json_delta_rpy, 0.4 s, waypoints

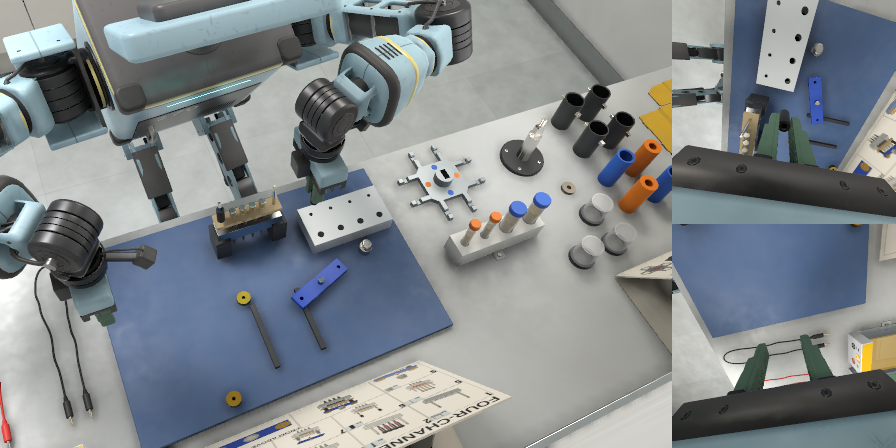R 485 -315 181, 0 0 -100, 100 -9 0, 42. L 455 74 203, 0 0 -100, 100 -9 0, 14. Base. Camera 943 -278 1066, -41 34 -85, 50 86 11

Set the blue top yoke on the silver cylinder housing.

{"right": {"position": {"x": 0.1, "y": 0.1, "z": 0.0}}, "left": {"position": {"x": -57.3, "y": -45.3, "z": 12.5}, "rotation": {"roll": -0.1, "pitch": 0.2, "yaw": 0.0}, "grip": 0.09}, "base": {"forward": -0.1, "left": 0.2, "turn_left": 0.0}}
